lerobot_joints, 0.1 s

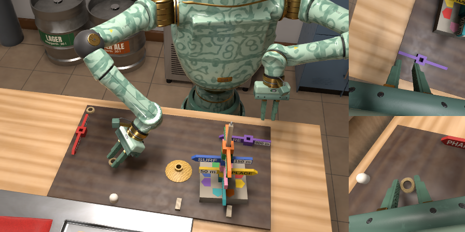R joints 113 51 -140 111 -163 99 -67, 486 -437 834, 27 -65 -71, -93 -38 0, 31. L joints 111 33 -109 134 93 -90 124, 411 99 915, 34 -5 -94, -14 -99 0, 24. Torso joints 272. Base. Camera 1270 -294 1890, -67 6 -74, 9 100 -1
{"right_j1.pos": 112.6, "right_j2.pos": 50.8, "right_j3.pos": -140.4, "right_j4.pos": 110.8, "right_j5.pos": -162.7, "right_j6.pos": 98.6, "right_j7.pos": -67.4, "right_grip.pos": 28, "left_j1.pos": 111.1, "left_j2.pos": 32.6, "left_j3.pos": -109.4, "left_j4.pos": 133.6, "left_j5.pos": 93.1, "left_j6.pos": -89.8, "left_j7.pos": 123.6, "left_grip.pos": 22, "t1.pos": 271.5, "forward.pos": 0.0, "left.pos": 0.0, "turn_left.pos": 0.0}

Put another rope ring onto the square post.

{"right_j1.pos": 119.2, "right_j2.pos": 49.0, "right_j3.pos": -139.7, "right_j4.pos": 114.5, "right_j5.pos": -159.0, "right_j6.pos": 103.6, "right_j7.pos": -71.3, "right_grip.pos": 21, "left_j1.pos": 111.0, "left_j2.pos": 32.7, "left_j3.pos": -109.4, "left_j4.pos": 133.6, "left_j5.pos": 93.1, "left_j6.pos": -89.8, "left_j7.pos": 123.5, "left_grip.pos": 22, "t1.pos": 271.6, "forward.pos": -0.1, "left.pos": 0.0, "turn_left.pos": 0.0}
